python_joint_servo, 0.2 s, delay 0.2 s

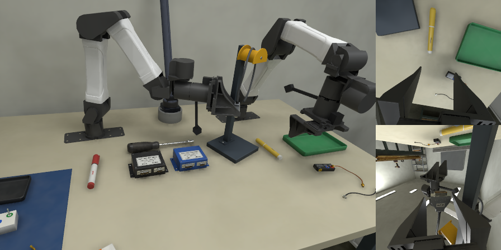R joints 61 4 140 -55 93 -9, 304 106 161, 53 85 0, -84 52 -16, 60. L joints 1 28 72 83 89 -1, 398 294 110, -6 -1 -100, 2 100 -1, 75. Camera 870 -305 464, -81 36 -47, 37 92 7
right.servo_j([1.061, 0.073, 2.452, -0.959, 1.617, -0.160])
right.gripper.move(0.060)
left.servo_j([0.012, 0.492, 1.263, 1.445, 1.558, -0.009])
left.gripper.move(0.075)

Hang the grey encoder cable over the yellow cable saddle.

right.servo_j([1.005, -0.115, 2.536, -0.844, 1.587, -0.158])
